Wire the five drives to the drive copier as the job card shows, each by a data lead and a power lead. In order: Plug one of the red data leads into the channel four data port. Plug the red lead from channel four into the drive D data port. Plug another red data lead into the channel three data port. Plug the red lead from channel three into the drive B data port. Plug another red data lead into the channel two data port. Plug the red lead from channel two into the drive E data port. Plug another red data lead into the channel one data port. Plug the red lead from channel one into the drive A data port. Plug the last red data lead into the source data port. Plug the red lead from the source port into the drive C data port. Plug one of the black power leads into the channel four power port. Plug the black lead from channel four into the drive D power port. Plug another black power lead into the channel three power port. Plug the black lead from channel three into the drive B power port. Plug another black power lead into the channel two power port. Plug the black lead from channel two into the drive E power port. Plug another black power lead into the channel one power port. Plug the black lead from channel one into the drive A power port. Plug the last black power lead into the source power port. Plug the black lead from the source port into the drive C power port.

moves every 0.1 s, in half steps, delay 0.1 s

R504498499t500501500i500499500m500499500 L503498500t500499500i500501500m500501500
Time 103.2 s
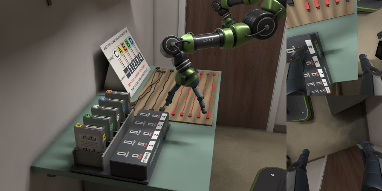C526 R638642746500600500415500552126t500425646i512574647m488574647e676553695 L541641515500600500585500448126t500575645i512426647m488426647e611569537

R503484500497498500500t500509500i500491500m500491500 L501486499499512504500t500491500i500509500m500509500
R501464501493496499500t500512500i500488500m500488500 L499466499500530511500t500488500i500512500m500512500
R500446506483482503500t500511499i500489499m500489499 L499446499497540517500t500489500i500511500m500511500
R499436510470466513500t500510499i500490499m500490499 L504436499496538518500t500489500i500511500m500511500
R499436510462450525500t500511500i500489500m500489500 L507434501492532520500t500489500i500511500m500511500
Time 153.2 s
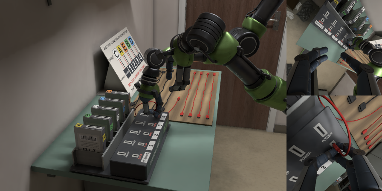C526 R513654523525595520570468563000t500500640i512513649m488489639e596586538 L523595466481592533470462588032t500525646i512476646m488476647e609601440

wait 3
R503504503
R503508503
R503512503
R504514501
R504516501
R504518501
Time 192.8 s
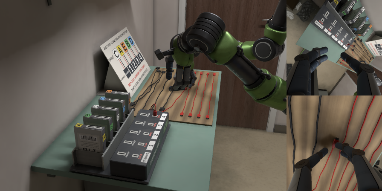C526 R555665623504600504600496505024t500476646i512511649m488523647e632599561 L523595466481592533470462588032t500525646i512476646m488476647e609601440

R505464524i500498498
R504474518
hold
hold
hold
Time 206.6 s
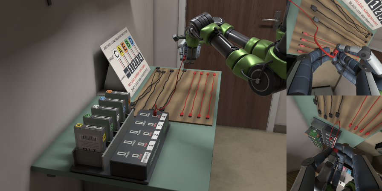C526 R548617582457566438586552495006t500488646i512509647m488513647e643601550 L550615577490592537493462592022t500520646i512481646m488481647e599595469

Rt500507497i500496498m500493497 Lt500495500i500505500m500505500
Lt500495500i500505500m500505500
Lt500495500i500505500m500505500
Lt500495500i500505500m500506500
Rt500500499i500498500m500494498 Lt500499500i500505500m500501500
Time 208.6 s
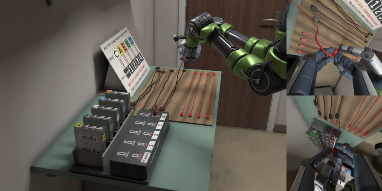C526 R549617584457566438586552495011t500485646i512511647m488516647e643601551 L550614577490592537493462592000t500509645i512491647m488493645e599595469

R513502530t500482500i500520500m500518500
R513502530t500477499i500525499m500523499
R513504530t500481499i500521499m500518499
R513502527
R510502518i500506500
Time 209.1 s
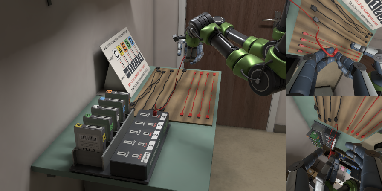C526 R552618591456566438585552495065t500458645i512540646m488541647e641601554 L550615577490592537493462592000t500509645i512491647m488496645e599595469

Rt500498500
hold
R501498499
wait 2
R500490492507496501500t500509500i500492500m500491500 L471494478490496502500t500488495i500514494m500506498
R501482484514490500500t500512500i500488500m500488500 L441490457480494506500t500479488i500521489m500513493
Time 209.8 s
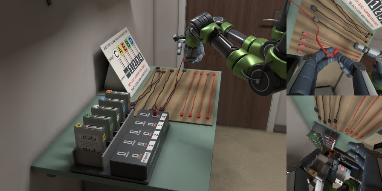C526 R552618593457566438586552495068t500457645i512542647m488542646e640600555 L550615577490592537493462592000t500509645i512491647m488496645e599595469

R500476477520486500500t500512500i500488500m500488500 L411486439470490510500t500474484i500526486m500516491
R500474475523484500500t500511500i500488500m500488500 L401484429468490510500i500526485
R500472475524484501500t500505499i500496499m500496499 L396482424465488510500i500528484m500513493
R501470473525486502500t500519494i500486496m500486496 L396480421465486510500t500474483i500530482m500515491
R501470473524486501500t500503500i500498500m500498500 L397478419465486510500t500471479i500533479m500517489
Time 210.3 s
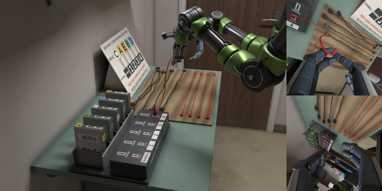C526 R552614589462574445585551511036t500473645i512527646m488527646e640600555 L532612564483597517488481597000t500506644i512491647m488502642e591591473

R501470473524486501500t500515495i500488497m500488497 L398478418466486509500t500468477i500535477m500519488
R501472473523486503500t500494503i500503502m500503502 L398478415469484509500t500469478m500518488
R501472473523486503500 L398476415469484509500
R502472472523486503500t500491503i500505502 L400478414470484507500
R504470473524486504500 L401474412470484507500
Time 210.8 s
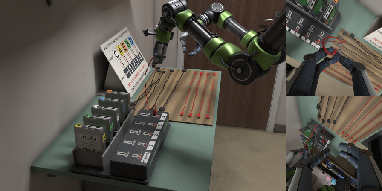C526 R552609585466582453583550526026t500479645i512522646m488522646e640601554 L512609549477597495480500598000t500505643i512491647m488503641e583587476

R504470473524486504500 L403476411473484507500
R504468473524486504500 L404476409476484505500
R504468470525484502500 L404476409479482499500
R502466469527484504500 L405478408483478495500t500470479i500536476
R504464467528484505500 L417488416494472483500
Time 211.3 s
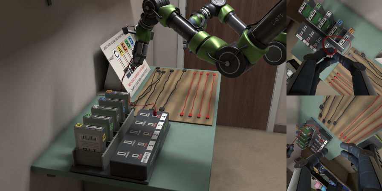C526 R553603580468588465579545542031t500475645i512523647m488524646e640601553 L492604531476594475468517593000t500505643i512491647m488503641e573582477

R504462467527486507500 L433508426504468473500
R504468473523488505500 L457546450510474476500
R504476479517492505500 L480582472507484484500
R504484484511494503500 L497600489
R504488490 L504596496
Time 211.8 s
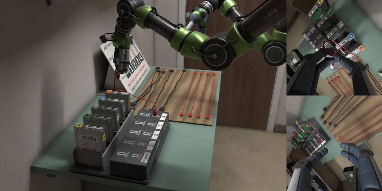C526 R553597575467592478572539557031t500475645i512523647m488524646e640601552 L479611518494596472455523586000t500505643i512491647m488503641e562576474

R504492493504496501500 L504580499
R503494494504498501500 L501562499
L501540499t500470480i500536475
R501496496 L500520497
hold
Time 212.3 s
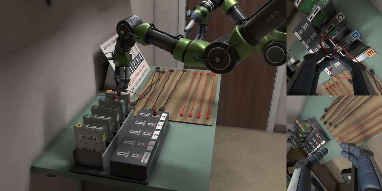C526 R553596574467592481571538560031t500475645i512523647m488524646e640601552 L479625518495596472455523586000t500505643i512491646m488503641e563577473

hold
hold
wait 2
L503502500504500499500i500537474
L501506501508500497500
L501510501513500496500
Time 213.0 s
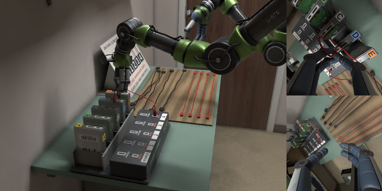C526 R553595573467592481571538560031t500475645i512523647m488524646e640601552 L479626518495596472455522586000t500505643i512492646m488504641e564578473

L501510501513500496500
L501510501
L503508500
L501508499501500499500
L501508499
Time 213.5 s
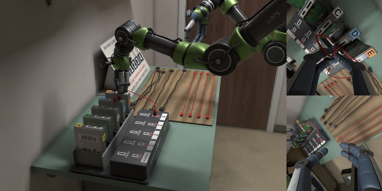C526 R553595573467592481571538560031t500475645i512523647m488524646e640601552 L479628519497598479455518588000t500505643i512492646m488504641e563578472

Lt500471481i500537473
hold
hold
L503502497
hold
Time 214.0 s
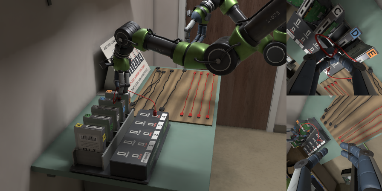C526 R553595573467592481571538560031t500475645i512523647m488524646e640601552 L479629519498598479455518588000t500505643i512492646m488504641e563578472

L504506499
L503510497
L503512497
L503514497
L503518497
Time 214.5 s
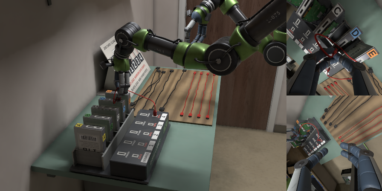C526 R553595573467592481571538560031t500475645i512523647m488524646e640601552 L479630519497598479455518588000t500505643i512492646m488504641e563578472

L503520497
L503524497
L503524497
L503524497t500472483i500538473
hold
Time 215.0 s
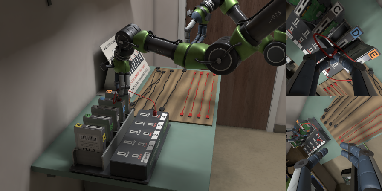C526 R553595573467592481571538560031t500475645i512523647m488524646e640601552 L479631520497598479455518588000t500505643i512491646m488504641e563578472

Lt500468475i500532482
hold
hold
Lt500470478i500534480
hold
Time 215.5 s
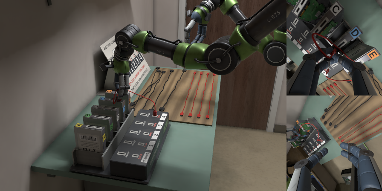C526 R553595574467592481571538560031t500475645i512523647m488524646e640601552 L479632520497598479455518588000t500503641i512489647m488504641e563577472

L506512494
L506508494
L506502494t500471480i500535479
L506498494
L506494494
L506494494
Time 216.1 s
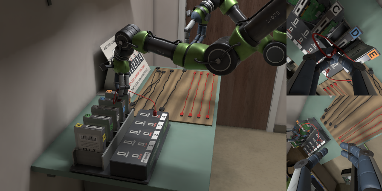C526 R553596574467592481571538560031t500475645i512523647m488524646e640601552 L479632520497598479455518588000t500503642i512490647m488504640e563578472

hold
L504494496
hold
Li500535478
hold
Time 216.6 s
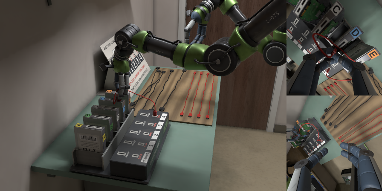C526 R553595574467592481571538560031t500475645i512523647m488524646e640601552 L479631520498598479455518588000t500503642i512490647m488505640e563578472

L504496496t500484491i500519491m500508495
L504498496t500499500i500501500m500501500
Lt500501500i500499500m500499500
Lt500502500i500497500m500498500
Lt500503499i500497499m500497499
Lt500508501i500493499m500488502
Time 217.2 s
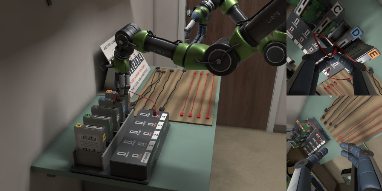C526 R553595573467592481571538560031t500475645i512523647m488524646e640601552 L479631519498598479455518588000t500506643i512487648m488502641e563578472

L500494497t500519502i500484498m500476504
L501480499t500524503i500481500m500471506
L501468499i500486500m500477503
L501462499t500510501m500486502
R501498493 L501446499t500505500m500493500
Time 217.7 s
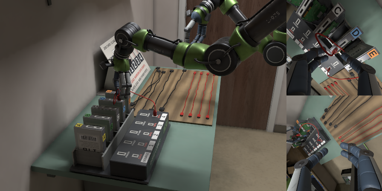C526 R553595573467592481571538560031t500475645i512523647m488524646e640601552 L479628519498598479455518588043t500531645i512468647m488473646e563578472

R497500483 L501422499m500496500
R493500473500498497500 L501394499m500498500
R491500466499498496500 L503378497
R485500449497498494500 L513384487501498504500
R476500421497498492500 L529410473504496510500
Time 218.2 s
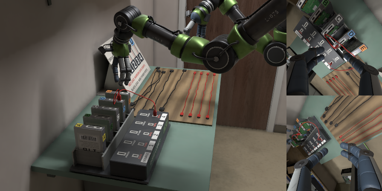C526 R552596570469593480571537560031t500475645i512523647m488524646e640601551 L479611519497598479455518588050t500534645i512467646m488468646e561575473

R469500394497498492500 L553444451506492511500
R466500377498498493500 L575476431509486508500
R466498372499500496500 L589494417510480501500
R467498373 L599506410511476497500
R469498377 L603508408511472494500
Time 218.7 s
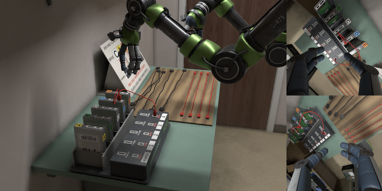C526 R546596551474594479572534560031t500475645i512523647m488524646e639601549 L489601510493598483449511585050t500534645i512467646m488468646e570584467

R470500382500500503500 L605510409511472494500
R472500386500500506500 L606508411508472494500
R474498386502502510500 L608508412508470494500
R477496391502502510500 L602506418508470494500
R482496404503502511500 L592506425507472496500
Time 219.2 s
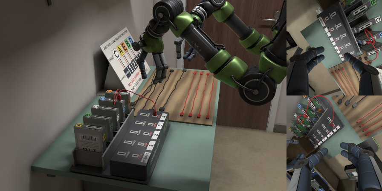C526 R539596527472594480572534560031t500475645i512523647m488524646e637601547 L510603492498600490434506574050t500534645i512467646m488468646e587595454

R486496428502500510500 L571504444506478497500
R492498456 L543502467503486497500
hold
hold
hold
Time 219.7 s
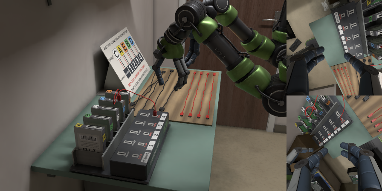C526 R536596513467593481571537560031t500475645i512523647m488524646e636600545 L523604482501600495424504565050t500534645i512467646m488468646e600599447

hold
hold
hold
R504498501
L504500501
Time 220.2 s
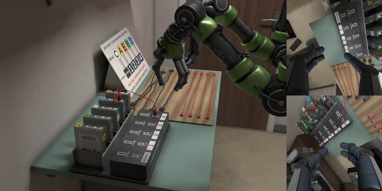C526 R536596513467592481570538560031t500475645i512523647m488524646e636600545 L523604482501600494424505564050t500534645i512467646m488468646e599599447

hold
R504500501
hold
hold
hold
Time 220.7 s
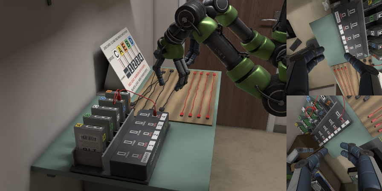C526 R536596513467592481570538560031t500475645i512523647m488524646e637600545 L523604482502600494424505564050t500534645i512467646m488468646e600599447

B500499500
B500494500
B500484500
B500473500
B500462501
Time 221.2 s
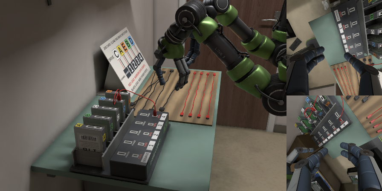C526 R537596516467593481571537560031t500475645i512523647m488524646e637601548 L524604485502600495424505564050t500534645i512467646m488468646e600599450

B500452501
B501444500
B501439500
B500437501
L500500497 B500436501
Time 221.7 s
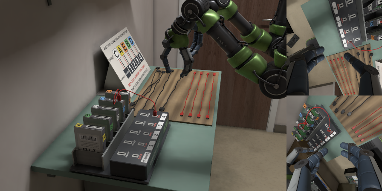C526 R545596548467592481570538560031t500475645i512523647m488524646e646601580 L532604517502600494423505564050t500534645i512467646m488468646e609599482

B501437501
B501440500
B500445500
B500452500
B500461501
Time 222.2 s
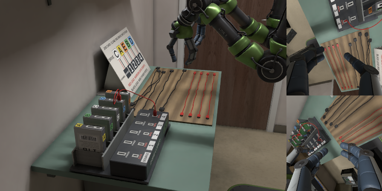C526 R553596576467592481570538560031t500475645i512523647m488524646e652601605 L540604544501600494423505564050t500534645i512467646m488468646e616599507

B500472501
B500483500
hold
hold
hold
